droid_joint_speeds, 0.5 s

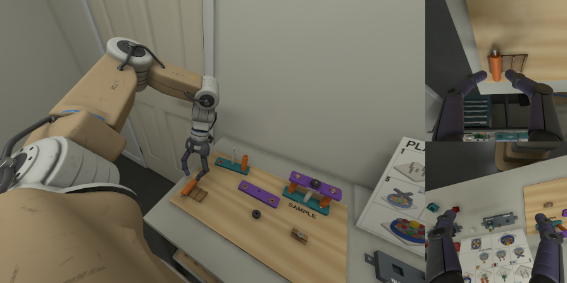R joints 145 28 -111 108 -83 46 74, 337 -230 308, 0 0 -100, 0 100 0, 126, tips 0 -74 146, 0 74 147. L joints 117 53 -135 99 -75 27 -126, 295 414 70, -33 -9 -94, 27 -96 0, 29, tips 0 23 146, 0 -22 147. Torso joints 467. Base. Head 48 39. Camera 81 65 548, 52 58 -63, 75 -67 0

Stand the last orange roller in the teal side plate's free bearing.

[0.00, 0.00, 0.00, 0.00, 0.00, 0.00, 0.00, 0.00, 0.000, 0.000, 0.000, 0.000, 0.000, 0.000, -0.15, -0.03, 0.00, -0.10, 0.11, -0.04, -0.01, 0.77, 0.000, 0.000, 0.000, 0.000, 0.000, 0.000, 0.000, 0.000, 0.000, 0.000, 0.00, 0.00]
